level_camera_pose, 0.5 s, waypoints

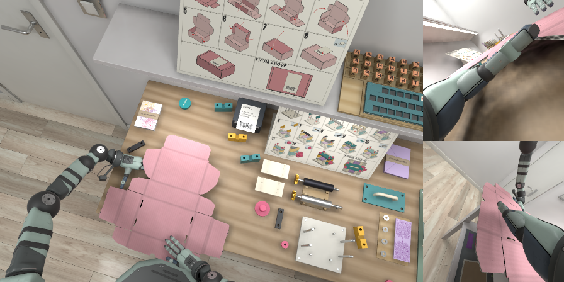R -123 1212 -7, -19 97 14, -75 -23 62, 24, tips 46 87 63, 22 117 86, 4 129 85, -15 123 78. L -294 1228 321, 39 90 -21, -91 40 1, 81, tips 103 -4 28, 22 -120 81, 4 -129 85, -14 -122 82. Base. Camera 1980, -1 94 35, 100 1 0
R469803248481597514425477562024t500500500i500500500m500500500r500500500 L426807330539590479409540501081t500500500i500500500m500500500r500500500 B500500500

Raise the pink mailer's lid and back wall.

R476811260477595521431469566024t500501500i500503495r500499503 L427807330541589479409542501081i500503504m500501501r500501500
